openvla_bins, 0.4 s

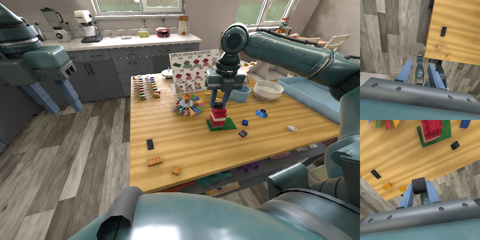R 142 -59 461, 0 73 68, 100 -2 2, 31. L -272 -32 290, -1 72 69, 98 -12 14, 41. Base. Head -20 44. Camera 1338, 0 -72 -69

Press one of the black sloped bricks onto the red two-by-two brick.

135 122 149 128 84 89 0 128 128 128 128 128 128 96 128 128 128 128 128
